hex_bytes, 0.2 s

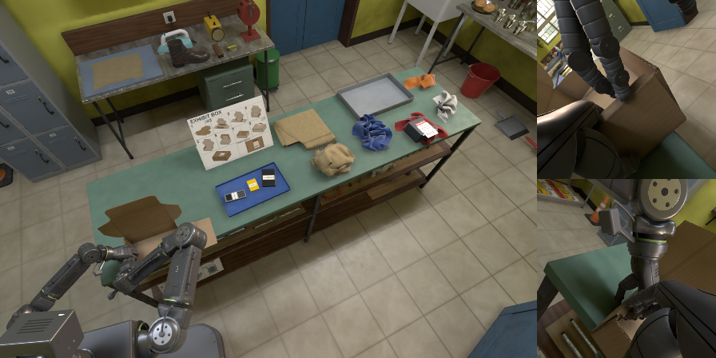R -609 1270 317, -2 100 3, -60 -3 80, 81, tips 13 -11 103, 18 88 105, 4 90 106, -11 91 102, -24 88 86. L -659 1339 396, 0 100 0, -93 0 -36, 6, tips 13 -34 102, 18 -52 104, 3 -53 104, -11 -53 102, -23 -53 92. Base. Camera 2177, -1 85 53, 100 1 0

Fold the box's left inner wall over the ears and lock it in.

800800800800800800000800800800800800800800800800800800800800800800800800800800800800FFF800800800800800800800800800800800800800800800800800800
